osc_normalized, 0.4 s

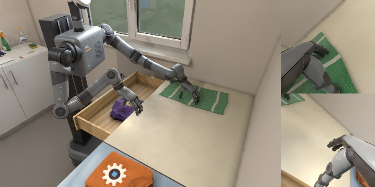R 450 -183 242, 4 -2 -100, 98 -21 4, 96, tips 17 -13 122, 29 106 123, 6 107 124, -18 107 121. L 740 127 149, 2 0 -100, -98 21 -2, 96, tips 17 9 122, 29 -106 123, 6 -107 124, -18 -107 121. Base. Camera 789 -939 911, -29 77 -57, 94 34 -2

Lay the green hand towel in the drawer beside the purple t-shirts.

[0.000, 0.000, 0.000, 0.000, 0.000, 0.000, -1.00, 0.000, 0.000, 0.000, 0.000, 0.000, 0.000, 0.000, 0.000, 0.000, 0.000, 0.000, 0.000, -0.043, -0.188, 0.001, 0.000, 0.000, 0.000, -1.00, 0.006, -0.005, 0.000, 0.000, 0.000, 0.000, 0.000, 0.004, 0.006, 0.000, 0.000, 0.000, 0.000, 0.000, 0.000]
